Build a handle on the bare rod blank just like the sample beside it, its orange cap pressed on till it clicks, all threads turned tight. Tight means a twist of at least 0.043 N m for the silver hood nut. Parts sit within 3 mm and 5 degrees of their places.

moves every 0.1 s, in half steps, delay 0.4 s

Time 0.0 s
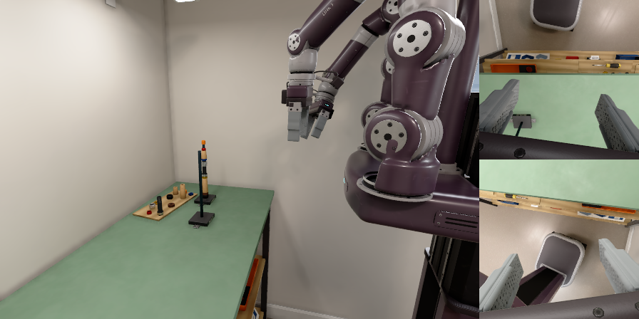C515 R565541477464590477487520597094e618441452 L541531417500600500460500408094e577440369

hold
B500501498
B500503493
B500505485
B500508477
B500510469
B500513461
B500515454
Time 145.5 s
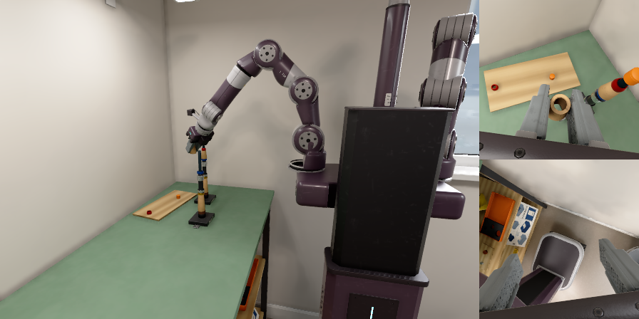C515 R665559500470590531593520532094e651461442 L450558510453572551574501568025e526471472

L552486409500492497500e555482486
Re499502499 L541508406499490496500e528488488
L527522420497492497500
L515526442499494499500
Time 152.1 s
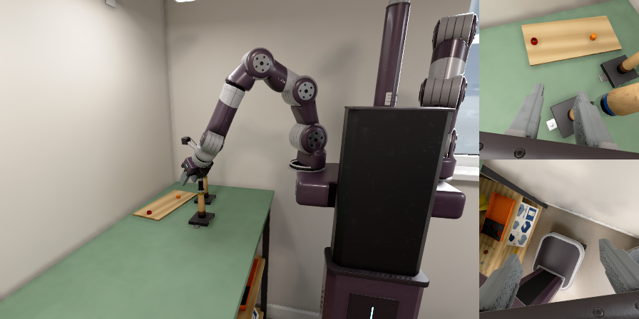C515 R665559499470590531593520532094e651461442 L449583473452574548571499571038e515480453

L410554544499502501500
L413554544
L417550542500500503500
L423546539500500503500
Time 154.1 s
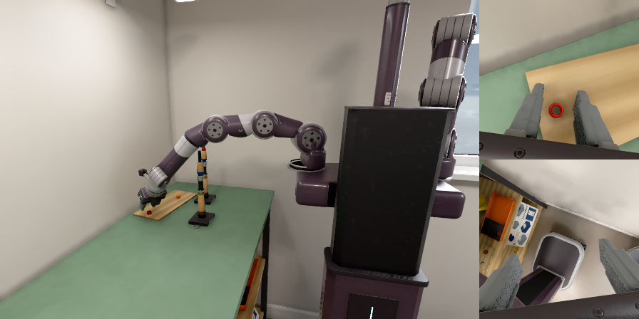C515 R665559500470590531593520532094e651461442 L403619494454573551574500567038e482531465

L503498500
hold
L501498501500500500472
L501498501
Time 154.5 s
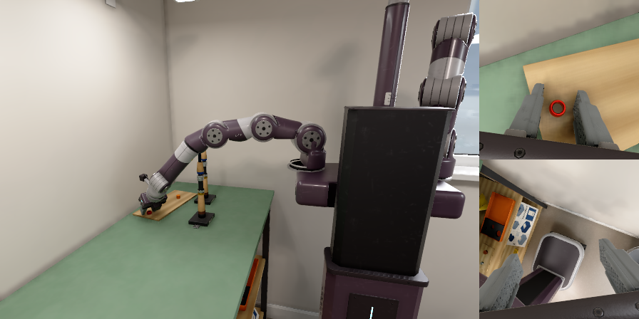C515 R665559500470590531593520532094e651461442 L403623494454573551574500567038e482535465

hold
hold
L503498500
hold
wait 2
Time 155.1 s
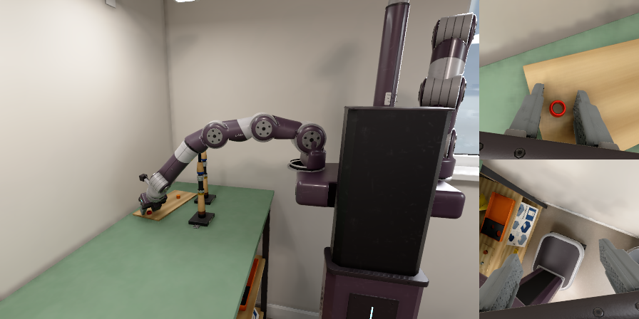C515 R665559500470590531593520532094e651461442 L403623494454573551574500567038e482536465

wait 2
L503468500
L507438498
L528416491
L551412482499498499500
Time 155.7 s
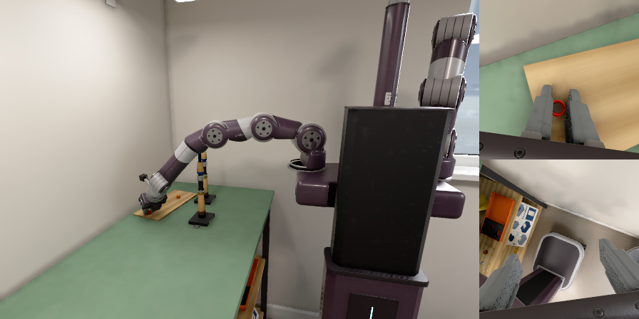C515 R665559500470590531593520532094e651461442 L403623494454573551574500567019e482536465

L566412475
L573416471500498497500
L576418468
L574418466501498499500
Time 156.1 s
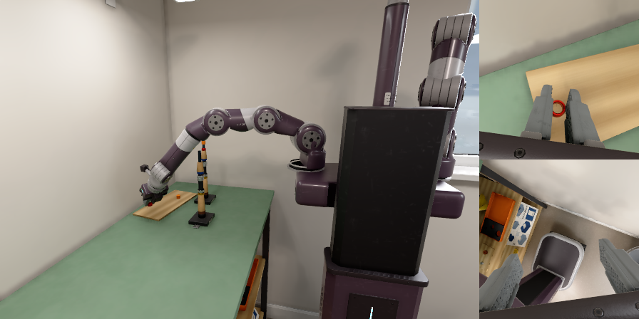C515 R665559500470590531593520532094e651461442 L406611493453573550574501567019e483525465

L573420465
L574422463499498499500
L574422463499498499500
L574420463500498497500
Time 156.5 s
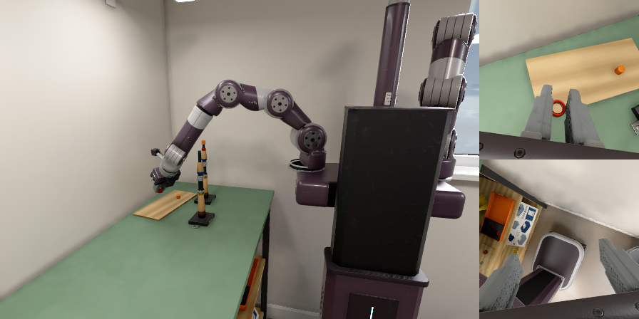C515 R665559500470590531593520532094e651461442 L421593486452573549572501569019e493502461

L576420465500498497500
L577422466500496497500
L580424472501496499500
L582426479501496499500
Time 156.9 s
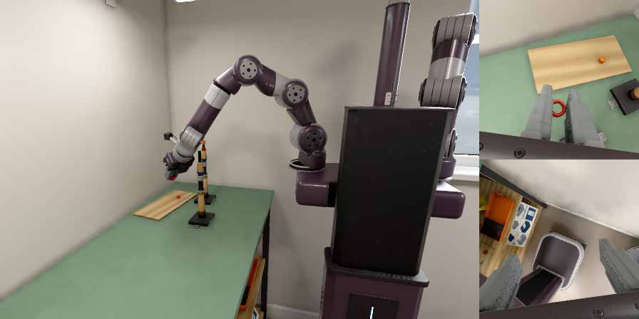C515 R665559500470590531593520532094e651461442 L436577478451573548571501571019e507485458

L586430497499496499500
L587440514499496499500
L571458530499496499500
L550476535e555480520
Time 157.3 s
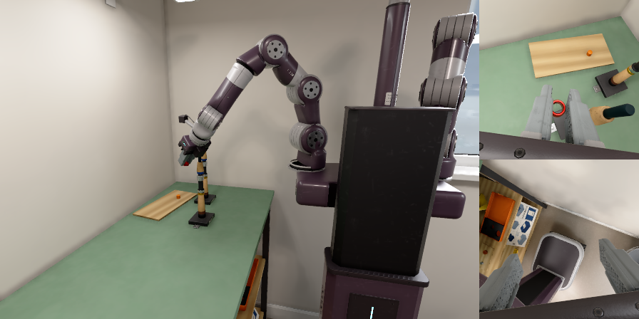C515 R665559500470590531593520532094e651461442 L452561471449573546568501573019e526471456

Re504496504 L526490525501498499500e524486510
hold
hold
hold
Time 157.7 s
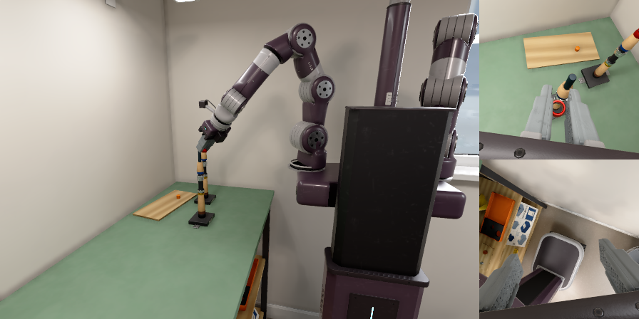C515 R666559500470590531593520532094e651461442 L468550475448573544565501576019e547463461

L486500514
L469502529
L460502536
L460502533
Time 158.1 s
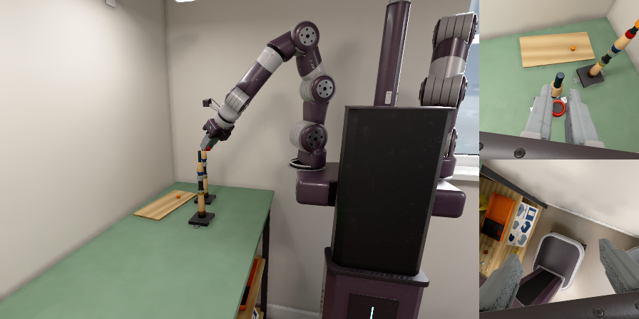C515 R665559500470590531593520532094e651460442 L469550477448573544565500576019e550461462

L472508523
L487512510
L497512503
L501510501
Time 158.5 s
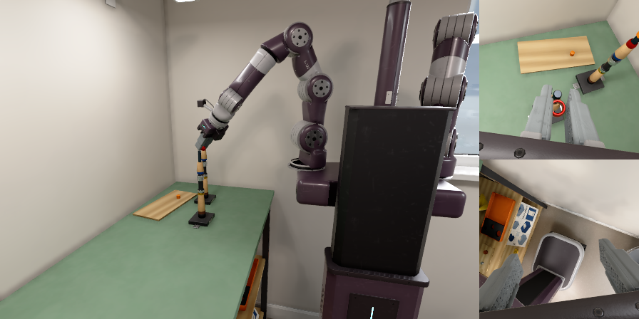C515 R665559500470590531593520532094e651460442 L463551482448574544565500576019e545462462

hold
hold
hold
hold
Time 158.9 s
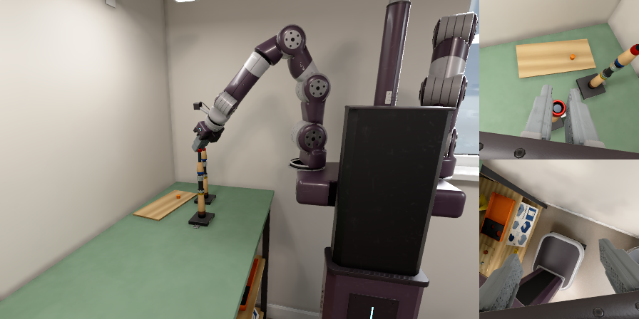C515 R665559500470590531593520532094e651460442 L460553485448573544565500576019e540463463

L503518500
L501536501
L501536501
L501522501
L503516500
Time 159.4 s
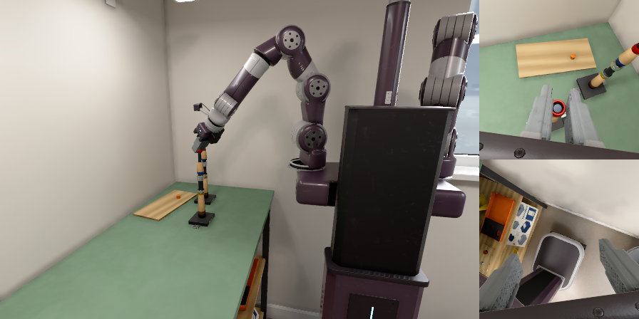C515 R665559500470590531593520532094e651460442 L460554485448573544565500576019e540463463

L503514500
L501512499
L501510501
L501506501
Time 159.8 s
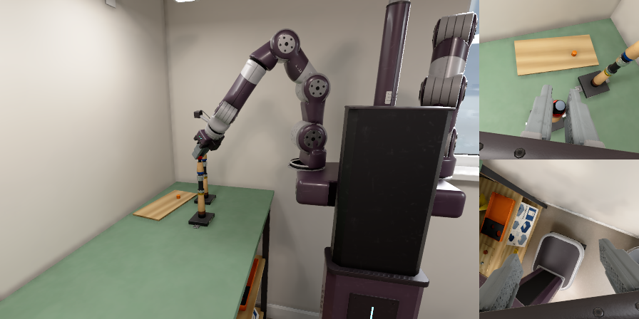C515 R665559500470590531593520532094e651460442 L460560485448573544565500576019e536466463

hold
hold
hold
L501502501499502499520
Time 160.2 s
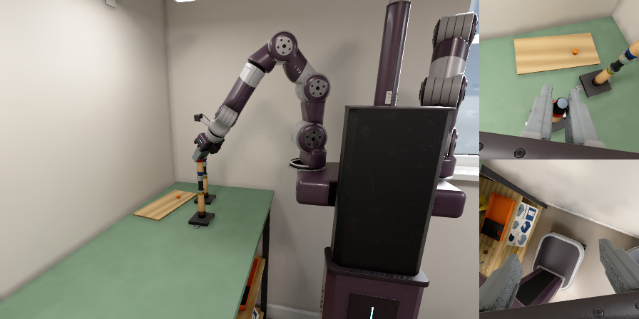C515 R665559500470590531593520532094e651460442 L460563485448573544565501576019e534468463

L503500500
hold
hold
hold
hold
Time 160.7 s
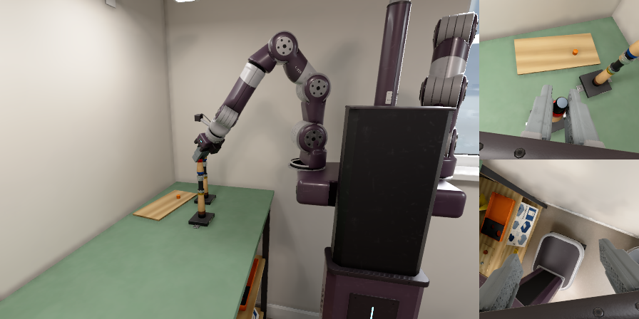C515 R665559500470590531593520532094e651460442 L460563485448573544565501576019e534468463

hold
L524494481500500500496
L540490467
L528474483
L499462513
